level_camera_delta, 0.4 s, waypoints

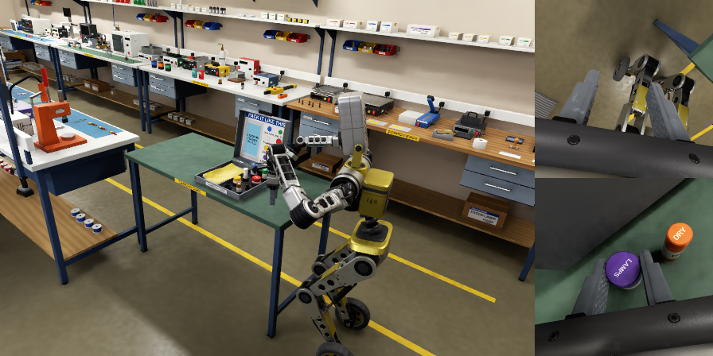R 122 975 2132, -62 73 -29, -42 0 91, 32. L 65 768 1370, 0 100 0, 17 0 98, 51. Base. Camera 1019, 2 44 90, 100 -5 0

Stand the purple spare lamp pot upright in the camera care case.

R504496501500500500490
